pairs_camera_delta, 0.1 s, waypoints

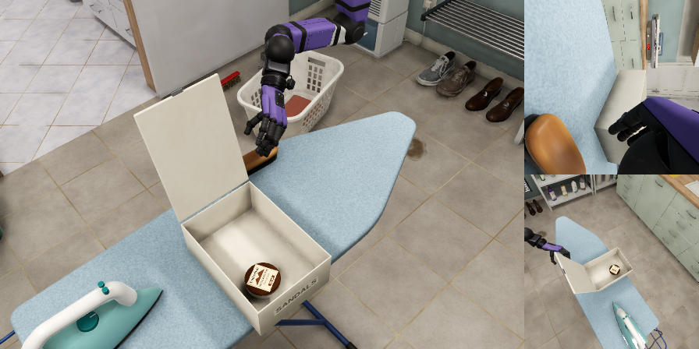R -11 -84 1199, -59 74 31, 48 64 -60, 76, tips 15 1 122, 21 91 123, 4 92 123, -12 93 120, -28 92 103. Base. Camera 1805, -5 -67 -74

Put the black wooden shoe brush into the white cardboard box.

position x=-11 y=+35 z=+35 rotation rx=-1.1 ry=-1.5 rz=+0.9 grip=-6 thumb thumb_x=+0 thumb_y=+5 thumb_z=+0 index index_x=+0 index_y=-1 index_z=+1 middle middle_x=+0 middle_y=-3 middle_z=+0 ring ring_x=+0 ring_y=-2 ring_z=+0 little little_x=+0 little_y=-1 little_z=+0 | base forward=+0 left=+0 turn_left=+0.0
